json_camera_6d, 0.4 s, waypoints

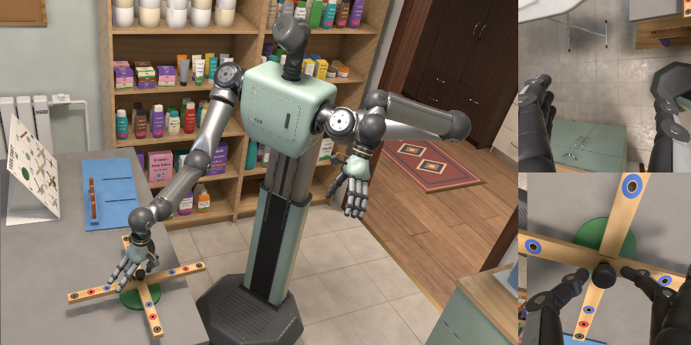R -392 335 1559, -14 81 56, -68 34 -66, 40, tips 0 -30 145, 23 102 129, 0 28 146, -23 101 131. L 240 89 1366, -34 92 19, -34 -31 89, 126, tips 0 76 145, 23 -74 147, 0 -74 147, -23 -74 147. Base. Camera 2151, 14 -82 -56
{"right": {"position": [-0.392, 0.335, 1.559], "rotation": [0.723, 0.472, -0.504, -0.676, 0.336, -0.656], "gripper": 0.040, "thumb": [0.000, -0.030, 0.145], "index": [0.023, 0.102, 0.129], "middle": [0.000, 0.028, 0.146], "ring": [-0.023, 0.101, 0.131]}, "left": {"position": [0.240, 0.089, 1.366], "rotation": [-0.878, -0.237, -0.416, -0.338, -0.307, 0.890], "gripper": 0.126, "thumb": [0.000, 0.076, 0.145], "index": [0.023, -0.074, 0.147], "middle": [0.000, -0.074, 0.147], "ring": [-0.023, -0.074, 0.147]}, "base": [0.000, 0.000, 0.000]}

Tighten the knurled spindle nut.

{"right": {"position": [-0.391, 0.334, 1.561], "rotation": [0.986, 0.060, 0.153, 0.092, 0.572, -0.815], "gripper": 0.040, "thumb": [0.000, -0.030, 0.145], "index": [0.023, 0.102, 0.129], "middle": [0.000, 0.029, 0.146], "ring": [-0.023, 0.103, 0.128]}, "left": {"position": [0.240, 0.089, 1.366], "rotation": [-0.878, -0.238, -0.416, -0.339, -0.305, 0.890], "gripper": 0.126, "thumb": [0.000, 0.076, 0.145], "index": [0.023, -0.074, 0.147], "middle": [0.000, -0.074, 0.147], "ring": [-0.023, -0.074, 0.147]}, "base": [0.000, 0.000, 0.000]}
